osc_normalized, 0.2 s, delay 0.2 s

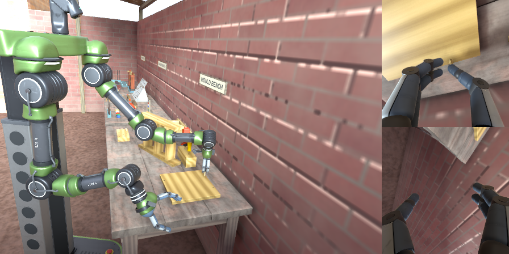R 556 -219 114, 81 30 -50, 17 69 70, 104, tips 0 -61 145, 12 60 147, -12 60 147. L 689 259 66, 0 0 -100, 0 100 0, 8, tips 0 13 146, 12 -12 147, -12 -12 146. Base. Camera 626 -1017 745, -3 95 -31, 99 6 8

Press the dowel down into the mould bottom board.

[0.000, 0.000, 0.000, 0.000, 0.000, 0.000, -0.65, 0.000, 0.000, 0.000, 0.000, 0.000, 0.000, 0.000, 0.000, 0.000, -0.004, -0.001, -0.048, 0.000, 0.000, 0.000, 0.87, 0.000, 0.000, 0.000, 0.000, 0.000, 0.000, 0.000, 0.000, 0.000, 0.000, 0.000, 0.000]
